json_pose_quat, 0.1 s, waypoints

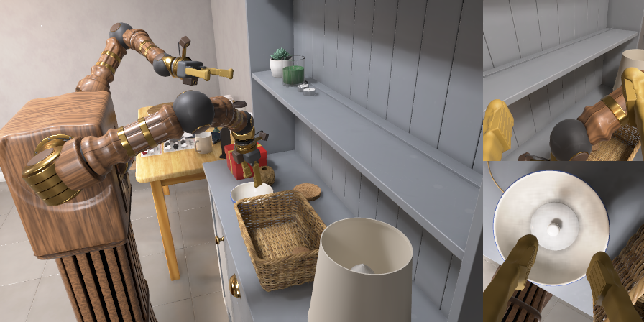R 531 18 140, 13 13 -98, 30 -95 -8, 47. L 458 47 481, 69 -72 -7, -70 -69 21, 100. Camera 294 -1022 736, 17 88 -45, 97 -23 -8
{"right": {"position": [0.531, 0.018, 0.140], "rotation": [0.054, -0.985, -0.147, -0.076], "gripper": 0.047}, "left": {"position": [0.458, 0.047, 0.481], "rotation": [0.331, 0.700, -0.216, 0.594], "gripper": 0.100}}

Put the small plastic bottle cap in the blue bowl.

{"right": {"position": [0.544, -0.056, 0.163], "rotation": [0.007, -0.992, -0.008, -0.128]}, "left": {"rotation": [0.331, 0.700, -0.216, 0.595]}}
